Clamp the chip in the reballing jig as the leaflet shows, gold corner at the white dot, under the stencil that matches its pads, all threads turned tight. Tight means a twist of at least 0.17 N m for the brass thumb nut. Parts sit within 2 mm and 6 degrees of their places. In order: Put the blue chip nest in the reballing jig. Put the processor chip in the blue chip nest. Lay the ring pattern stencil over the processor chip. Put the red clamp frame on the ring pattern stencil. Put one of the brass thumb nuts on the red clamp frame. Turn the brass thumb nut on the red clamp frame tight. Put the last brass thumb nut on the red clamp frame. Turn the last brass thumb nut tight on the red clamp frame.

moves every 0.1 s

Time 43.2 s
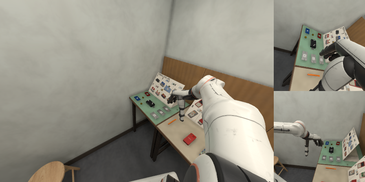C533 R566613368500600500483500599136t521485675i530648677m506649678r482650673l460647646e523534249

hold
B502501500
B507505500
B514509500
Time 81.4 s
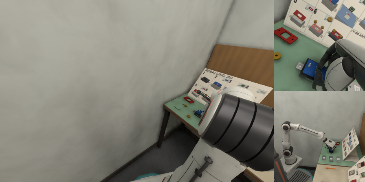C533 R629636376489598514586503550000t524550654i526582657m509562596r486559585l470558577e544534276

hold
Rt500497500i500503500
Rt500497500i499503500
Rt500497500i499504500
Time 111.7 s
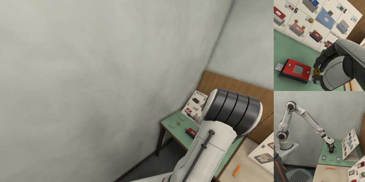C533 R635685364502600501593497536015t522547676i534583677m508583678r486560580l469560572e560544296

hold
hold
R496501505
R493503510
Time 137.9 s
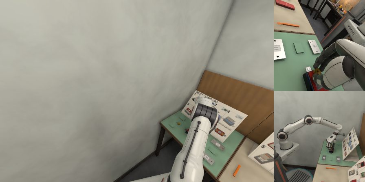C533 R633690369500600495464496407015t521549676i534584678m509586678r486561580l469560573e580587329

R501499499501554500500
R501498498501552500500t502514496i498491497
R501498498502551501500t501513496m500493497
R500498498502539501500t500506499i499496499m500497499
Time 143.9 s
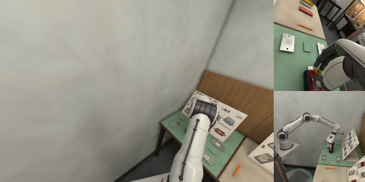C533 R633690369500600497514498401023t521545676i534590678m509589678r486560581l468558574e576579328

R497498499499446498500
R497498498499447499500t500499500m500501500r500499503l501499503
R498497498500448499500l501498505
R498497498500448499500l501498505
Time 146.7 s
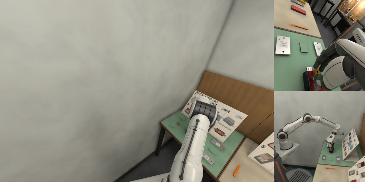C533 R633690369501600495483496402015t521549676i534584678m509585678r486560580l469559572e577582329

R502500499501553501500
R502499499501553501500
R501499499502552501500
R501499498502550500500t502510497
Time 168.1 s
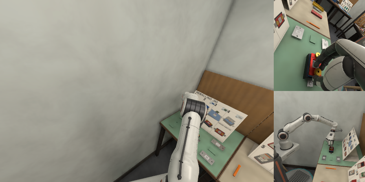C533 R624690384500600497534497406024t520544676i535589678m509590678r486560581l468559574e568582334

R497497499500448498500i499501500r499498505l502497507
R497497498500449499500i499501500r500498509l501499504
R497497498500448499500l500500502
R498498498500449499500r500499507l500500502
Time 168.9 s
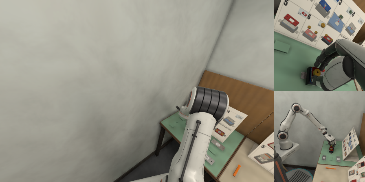C533 R624690384504600500597496522026t521543677i534590678m509590678r486557593l469557582e557550310

R497500497501475501500
R498499498501488500500i500494500m500495500l501499502
Rt500501500i500498500m500499500
R499499499t501505499i499497499m500498499r500500499l500500499
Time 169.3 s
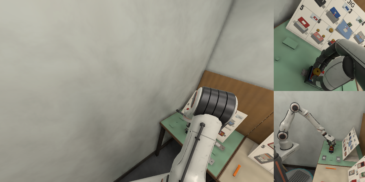C533 R623690384504600501589496545021t521543677i534585679m509586679r486557594l470555585e558548306

Rt501510498i499495498m500495498r500500496l501501497
Rt501515496i499492497m499493497l501501496
Rr500500496l501501496
R499498500501508500500t501513497i499491498m500492497r500500496l501501496
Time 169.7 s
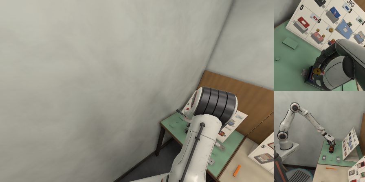C533 R623690384504600501590496543015t521548676i534584678m508585678r486557589l470556580e558548306

R500498500501521500500r500500496
R501498501500533500500r500501496l500501497
R500498501499542499500t502513496i498493497r500501496l500501497
R500499501499547499500
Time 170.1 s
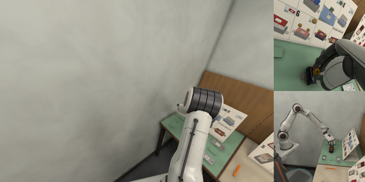C533 R623690384504600500599496491015t521547676i534583678m509584678r486558584l470558576e557552314

R500499501499549500500t503515495m499494497r499501496l500501497
R500498501499549500500
R501498501499550500500
R501498501499551500500r500502498l500501498
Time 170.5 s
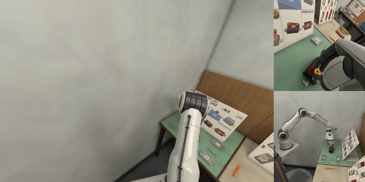C533 R623690384503600498573496431015t521547676i534583678m509584678r486558581l469559574e560567327

R502498501500551501500
R502498501500551501500
R502498500500552501500
R502498500500551500500
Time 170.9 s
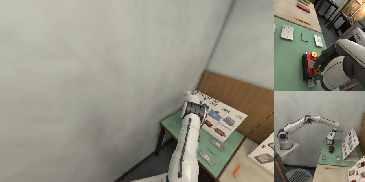C534 R623690384500600495492495400015t521548676i534584678m508584678r486560580l469560572e571588335

R502498499501552500500t503513497r499501499
R502498499501553500500
R502498499501549501500
R502498498502543501500
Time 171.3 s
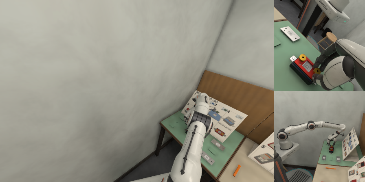C533 R624690384498600496425496434015t522548676i534584678m508584678r485561579l469560572e584605333

R501498498502538501500t501509497i499494498m500495498
R501498498501526500500t500503499i500498499m500499499
R501498498502515500500t500499500i500501500m500501500
R500498499502506500500i500502500m500501500
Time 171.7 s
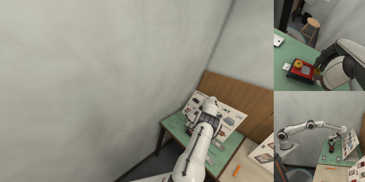C533 R624690384497600498407496463018t521547676i534585678m509586678r485561579l469560572e589600328

R500497499501498500500t501498500i500502500m500502500
R500498499501485500500t501498500i500502500m500502500
R500499500501472501500t500497500i500503500m500503500
R499499501500463500500t500499500
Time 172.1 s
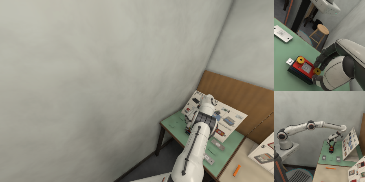C533 R624690384496600499422496437024t522544676i534589678m509589678r485561579l469560572e587603330

R498500500499457499500
R497499500499452499500r501500500l499500500
R497499499499448499500
R497498499499447499500i500501500r501499501l500499501
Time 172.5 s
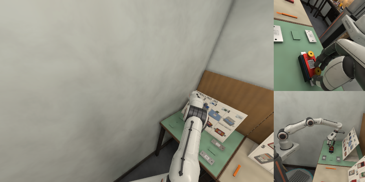C533 R624690384499600497485497401024t522544676i534589678m509590678r486561579l468560572e577596335

R497497499499447499500t500499500r500499502l500500502
R498497499499448499500i499501500r499499505l502498506
R498498498499449499500i499500500r499499505l501499504
R497498498500449499500r500498509l502497507
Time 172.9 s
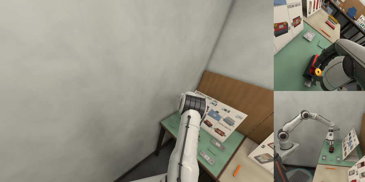C533 R624690384501600497561497421026t522543676i534590678m509590678r486559585l469558577e564574331

R498497498500449499500l500500504
R498497498500450499500r500499507l500500504
R498498498501450499500r500500503l500500502
R498498498501450499500r500500503
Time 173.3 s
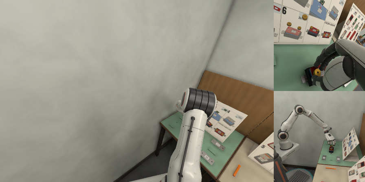C533 R624690384503600498597496476026t522543676i534590678m509590678r486557592l469557582e557557319

R498498497501451500500r500500501l501499501
R497499497501454500500t499499501i500497500m500496500r500500501l501499502
R497500497502468501500i500495500m500494500l501499502
R497500497502483501500t500499500i500495500
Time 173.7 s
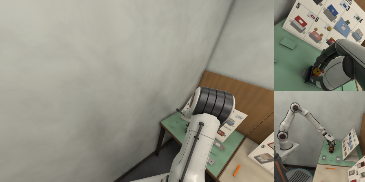C533 R623690384503600501591497542023t521542677i534587678m509586679r486557594l470556584e558549307

R498499498501493500500i500495500m500494500
R499498499t500504499i500499499m500498499
Rt500509498i499497498m500496497r500500498l500500499
Rt501514497i499495498m500494496r500500496l501500496
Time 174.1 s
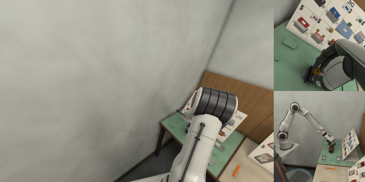C533 R623690384504600501589496545019t521545676i534586678m509585678r486557594l470555584e558548306

Rt501514496i499493498m500492496r500500496l501501496
R499499499501502500500t501512497r500500496l501501496
R500498500501514500500r500500496l501501496
R500498501500528500500r500500496
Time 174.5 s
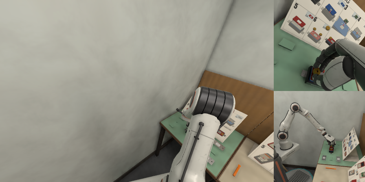C533 R623690384503600502595496531015t521548676i534584678m509584678r486557587l470557578e558549307

R500498502499539499500r500501496l500501497
R500498501499546499500r499501496l500501497
R500499501499548500500
R501499502499549500500t502513496r499501496l500501497
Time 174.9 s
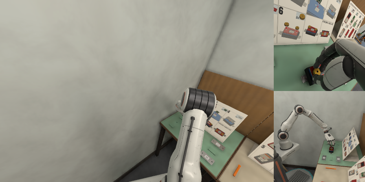C533 R623690384504600500596496472015t521547676i534584677m509584677r486558583l470558575e557557319

R501498501499550500500
R501499501499551500500
R501499501499551500500t503513497m500494498r500502498l500501499
R502498501500551501500
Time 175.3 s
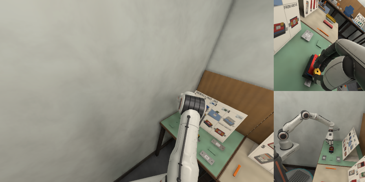C533 R623690384502600496540495409015t520548676i534584677m509584678r486559580l469559573e564574332

R502499500500551501500
R503499500500551500500
R503499499501552500500
R503499499501553500500
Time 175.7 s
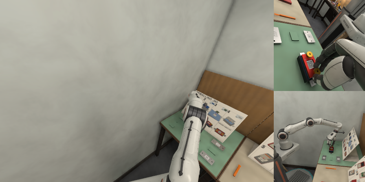C533 R624690384500600496463496407015t521548676i534585678m509585678r486560580l469560572e576596336

R502499498501551501500
R502499498501546501500
R502498498501542501500t503511497r500501500
R501498498502533500500t501505498i499497499m500497498
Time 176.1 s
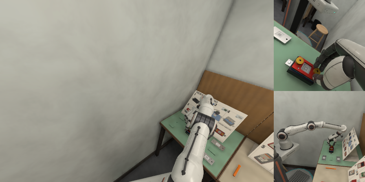C533 R624690384497600496416495445015t521548676i534585678m509585678r486560580l469560572e587604331

R501498498502520500500t499500500i500501500m500501500r500499500
R501498498502510500500t500499500r500499500
Rt500499500i500502500m500501500
R500498499501492500500t501498500i500502500m500502500
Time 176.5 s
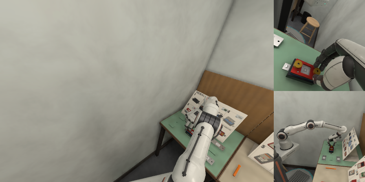C533 R624690384497600498407496463019t520547676i534587678m509587679r486560580l469560572e589600328

R499499499501478501500t500497500i500503500m500503500
R499499500500467500500t500498500
R499499500500459500500i500501500
R497500501499455499500m500501500r500500501l500499501
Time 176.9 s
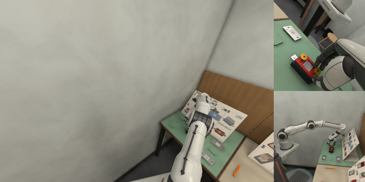C533 R624690384497600498440497420024t520544676i534590678m509590679r486560580l469559572e584603333

R497500500499450499500m500501499
R497499499499447499500
R497498498499447499500
R497497499499448499500t500499500r500499503l501500502
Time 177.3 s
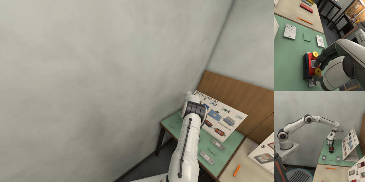C533 R624690384499600497515497401024t520544676i534589678m509591678r486559581l468559573e571587335

R497497499499449499500t501499500r500499505l501498505
R497497499500449499500l501499504
R498497498500449499500i500501500m500499500r500499509l501497505
R498498498500449499500r500499507l501497504
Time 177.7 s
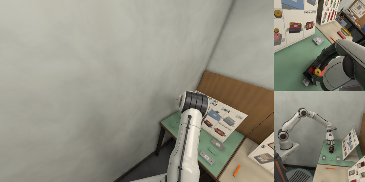C533 R624690384502600497575497434025t521544676i534590678m509591678r486558587l469557578e560567327

R498498498501450499500r500499506l501498504
R497498498501451499500t500499500
R498498497501451499500l500501502
R498499497501452500500
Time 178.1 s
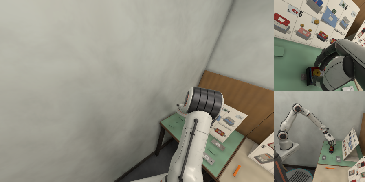C533 R624690384504600499599496513027t521542676i534590678m509590678r486557593l470555583e557552314

R497499497501461501500t500505500i499495500m500495500r500500501l500501502
R497500497501475501500t500509500
R498499498501488500500i500495500m500495500
R499499499t500498500m500499500
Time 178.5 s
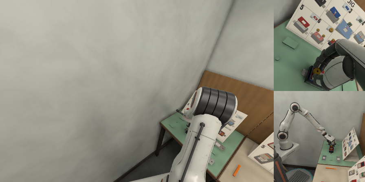C533 R623690384504600501589496545018t522548677i534586678m509587678r486557594l469556584e558548306

Rt500503499i500497499m500497499r500500499
Rt501509497i499495498m500494497r500500496l501501496
Rt501514496i498493498m499493497
R500499500501508500500r500500496
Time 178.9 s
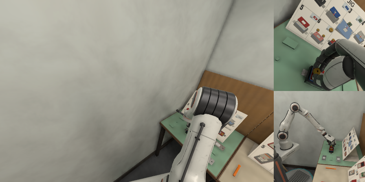C533 R623690384504600501590496544016t522548676i534585678m509585678r486557590l470557581e558548306

R500498500501521500500t501513496i499493498m500493497r499500496l501501497
R501498501500533499500r499500496l501501497
R501498501499542499500r500501496l500501497
R500498501499547500500i499495498r500501496l500501497
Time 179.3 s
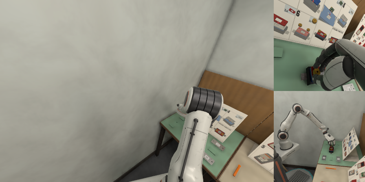C533 R623690384504600501600496500016t521547676i534583677m509584677r486557586l470558578e557552314

R500499502499550500500
R501498502499550500500t502515496m499495498r500501496l500501497
R501498501499550500500
R501498501499550500500r500501497l500501497
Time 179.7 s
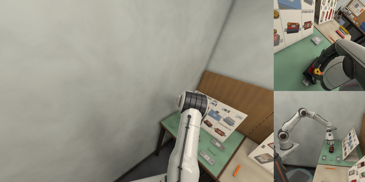C533 R623690384503600497565496424015t521548676i534584677m508585677r486558581l469559574e560567327

R502499501500551500500r499502498
R502499500500552501500
R502498500500551501500
R503499499500552501500
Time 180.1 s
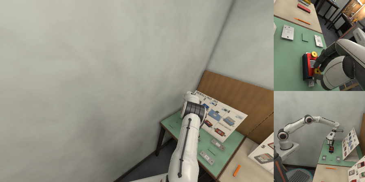C534 R623690384500600495493495400015t521549676i534585677m508585678r486560580l469560572e571588335

R502499499501552500500
R502499498501553500500
R502498498501549501500
R501498498501543501500
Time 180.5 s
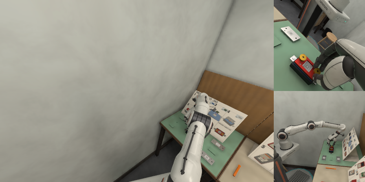C533 R624690384498600496426496433015t521549676i534585678m508585678r486560580l469560572e584605333

R501498498502538500500t502509498i499495499m500495498
R500498498502526500500t500503500i500499500m500499500
R500498498502515501500t500499500i500501500m500501500
R500498499502507501500i500502500m500502500
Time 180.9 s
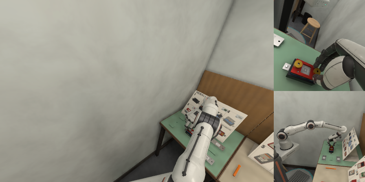C533 R624690384496600498407496463018t520547677i534586678m508587678r486560580l469560572e589600328

R500498499501499500500t500499500i500502500m500502500
R500498499501485500500t500498500i500503500m500502500
R499499500501471500500m500502500
R498500501500462500500i500501500
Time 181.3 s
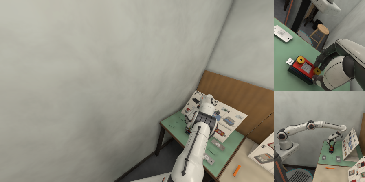C533 R624690384497600499422497437023t520545676i534589678m508589678r486560580l469560572e587602330

R498500500499457500500
R498499500499453499500t501499500i500501500r500500504l501497504
R498498499499449499500r501500505l500497504
R497498499499447499500
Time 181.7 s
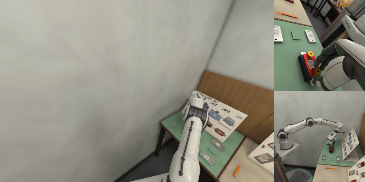C533 R624690384498600497485497401024t521544676i534590678m508590678r486560584l469557576e577596335

R497498499499447499500t500499500r500499503l500500502
R497498499499448498500r499499503l501500502
R497497499500448498500i499500500l501501504
R498497498500449499500r500500503l500501504
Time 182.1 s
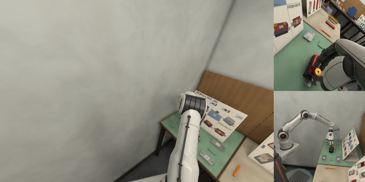C533 R624690384502600497561497421025t521543676i534590678m508590678r486559587l469557579e564574331

R498497498500449499500r500500503l500500504
R498498498500450499500r500500503
R498498498500451499500r500500503
R498498498501451499500l501499501
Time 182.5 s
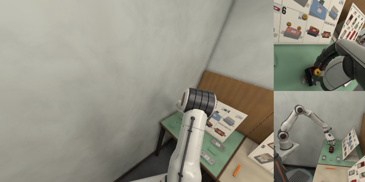C533 R624690384504600499599496485025t521543677i533590678m508590678r486559591l469557582e557557319

R498498497501451500500r500499502l501499501
R497499497501454500500i500498500m501497500r500498502l501499502
R497499497501467500500i500496500m501495500
R497499497501482501500i500496500m500495500
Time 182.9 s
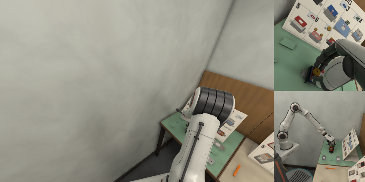C533 R623690384504600500591496542023t521543677i533587678m509587678r486557593l470556584e558549307

R499499499501493501500i500495500m500494500
Rt501502500i500499500m500498499
Rt501507499i500498499m500497498r500500498l500500498
Rt501512497i499496498m499495497r500500496l501500496
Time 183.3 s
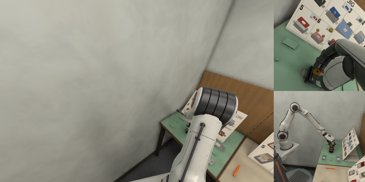C533 R623690384503600501589497545018t522546676i534586678m509585678r486557592l470556583e558548306

Rt501513496i499494498m499493497r500500496l501501496
R499499499500502500500t501509497i499496498m500494497r500500496l501501496
R500498500501514499500t501507498i499496499m500494498r500500496l501501496
R500498501501527499500r500501496
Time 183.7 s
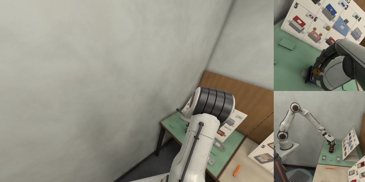C533 R623690384504600502595496531016t521547676i533585677m509584678r486557587l470557578e558549307

R500498501500539499500t501508498r500501496l500501497
R500499501499546500500t501511497i499495498m500494497r500501496l500501497
R500499502499549500500t501514496r500501496l500501497
R500498501499550500500r499501497l500501497
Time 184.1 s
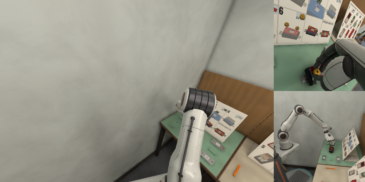C533 R623690384504600500596496472016t521546676i533584677m509583677r486558583l470558575e557557319

R501498501499550500500r499501497
R501499501499550501500m500494498r499502498l500501498
R501498501499551501500
R502498501500551500500
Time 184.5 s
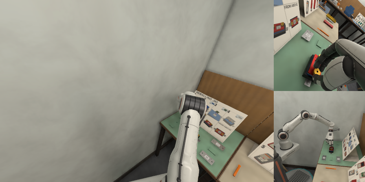C533 R623690384502600497549496413016t520547676i533584677m509585678r486560580l469559572e564574331

R502499500500551500500t503512497m499492497r500502499
R502499500500551501500
R502499500501551501500
R502499499501554500500
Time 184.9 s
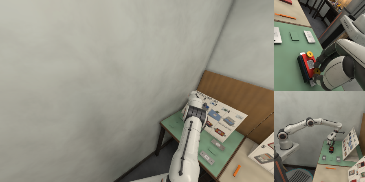C533 R624690384500600496463496407015t521548676i533585677m508584678r486561579l469559572e576596336

R502499498501552501500
R502498498502546501500
R502498498501541500500i499494499
R501498498501533500500t500505499i500497500m500497499
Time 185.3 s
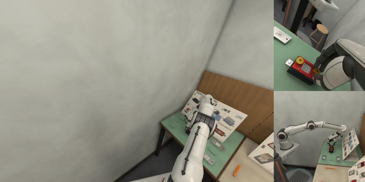C533 R624690384497600496413496451015t522548676i533585678m508584678r486561579l469559572e587604331

R501498498502521501500t499500500i500501500m500501500
R501498498502510501500t500499500
Rt501499500i500502500m500502500
R500498499502492500500t501498500i500502500m500502500
